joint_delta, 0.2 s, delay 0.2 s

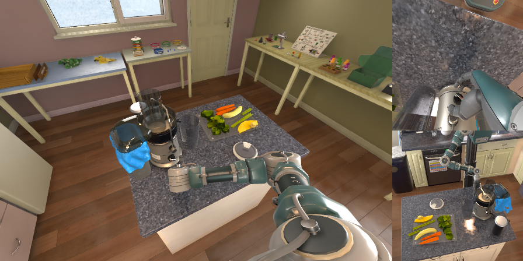R joints 38 45 -74 112 9 -77 -79, 525 -173 97, 89 -37 -25, -16 26 -95, 43, tips 15 18 124, 24 76 125, 6 76 125, -10 40 66, -22 39 60. Torso joints 914. Base. Head -28 45. Camera 125 -42 724, 62 -33 -71, -47 -88 0

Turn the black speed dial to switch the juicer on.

R469505452442328653499504t500498500i500501500m500502500r500500500l501500499
